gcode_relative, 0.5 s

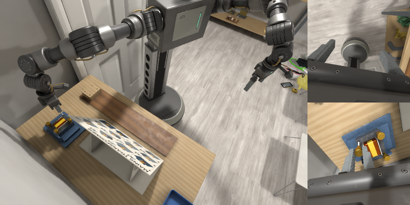R 149 -825 139, 0 0 -100, 99 16 0, 19. L 611 70 279, 0 0 -100, 0 -100 0, 110. Base. Camera 785 -710 901, -45 36 -82, 54 84 7

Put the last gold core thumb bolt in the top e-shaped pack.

T1 G91 G1 X0.1 Y0.7 Z-3.7 A0.0 B0.0 C0.0 S0.4
